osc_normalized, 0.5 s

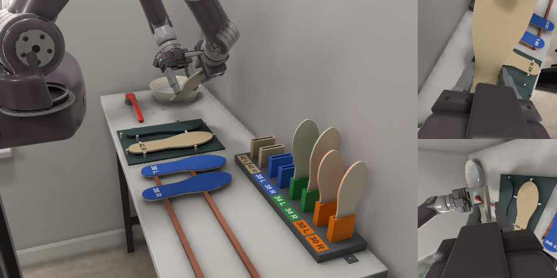R 486 120 234, 5 78 -62, 17 -62 -77, 34. L 469 235 148, 17 -62 -77, -96 -26 0, 56. Base. Camera 118 -947 598, 30 84 -46, 94 -34 0

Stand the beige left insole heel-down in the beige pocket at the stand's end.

[0.002, 0.031, -0.023, -0.003, 0.004, 0.003, 1.00, 0.000, 0.000, 0.000, 0.000, 0.000, 0.000, -0.10, 0.000, 0.000, 0.000]
